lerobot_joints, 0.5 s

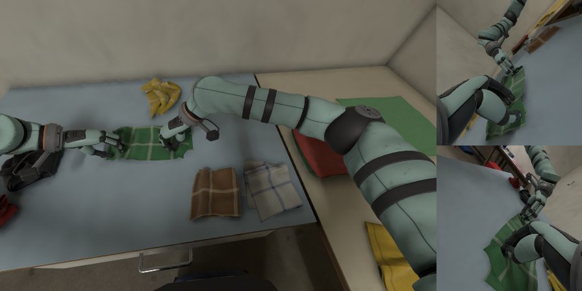R joints 90 31 -68 82 114 -63 -15, 527 83 138, 0 5 -100, -7 100 5, 0, tips 12 47 98, 18 42 102, 3 45 103. L joints 48 82 -42 103 148 -49 -56, 518 245 145, 11 -33 -94, -29 89 -34, 20, tips 13 -23 104, 18 -56 105, 4 -55 105. Torso joints 127. Base. Head -5 38. Camera 226 -7 567, 57 -7 -82, -8 -100 3
{"right_j1.pos": 89.7, "right_j2.pos": 31.5, "right_j3.pos": -68.5, "right_j4.pos": 82.4, "right_j5.pos": 114.4, "right_j6.pos": -62.7, "right_j7.pos": -15.2, "right_grip.pos": 0, "right_thumb_x.pos": 11.8, "right_thumb_y.pos": 46.7, "right_thumb_z.pos": 97.6, "right_index_x.pos": 17.9, "right_index_y.pos": 42.1, "right_index_z.pos": 102.4, "right_middle_x.pos": 3.2, "right_middle_y.pos": 44.8, "right_middle_z.pos": 102.7, "left_j1.pos": 48.0, "left_j2.pos": 82.2, "left_j3.pos": -42.4, "left_j4.pos": 102.9, "left_j5.pos": 147.8, "left_j6.pos": -49.3, "left_j7.pos": -56.0, "left_grip.pos": 25, "left_thumb_x.pos": 12.7, "left_thumb_y.pos": -23.0, "left_thumb_z.pos": 104.3, "left_index_x.pos": 17.7, "left_index_y.pos": -55.6, "left_index_z.pos": 104.9, "left_middle_x.pos": 3.8, "left_middle_y.pos": -55.4, "left_middle_z.pos": 105.4, "t1.pos": 127.4, "forward.pos": 0.0, "left.pos": 0.0, "turn_left.pos": 0.0, "pan.pos": -5.0, "tilt.pos": 38.1}

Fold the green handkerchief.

{"right_j1.pos": 89.4, "right_j2.pos": 32.2, "right_j3.pos": -68.2, "right_j4.pos": 82.8, "right_j5.pos": 114.8, "right_j6.pos": -63.0, "right_j7.pos": -15.6, "right_grip.pos": 28, "right_thumb_x.pos": 12.3, "right_thumb_y.pos": 18.6, "right_thumb_z.pos": 104.8, "right_index_x.pos": 17.2, "right_index_y.pos": 60.0, "right_index_z.pos": 105.6, "right_middle_x.pos": 3.2, "right_middle_y.pos": 59.6, "right_middle_z.pos": 105.7, "left_j1.pos": 47.7, "left_j2.pos": 81.8, "left_j3.pos": -42.4, "left_j4.pos": 102.4, "left_j5.pos": 147.9, "left_j6.pos": -49.4, "left_j7.pos": -56.5, "left_grip.pos": 37, "left_thumb_x.pos": 11.7, "left_thumb_y.pos": -13.0, "left_thumb_z.pos": 105.3, "left_index_x.pos": 17.7, "left_index_y.pos": -56.2, "left_index_z.pos": 105.1, "left_middle_x.pos": 3.8, "left_middle_y.pos": -55.3, "left_middle_z.pos": 105.5, "t1.pos": 126.9, "forward.pos": -0.1, "left.pos": -0.1, "turn_left.pos": 0.0, "pan.pos": -5.0, "tilt.pos": 38.1}
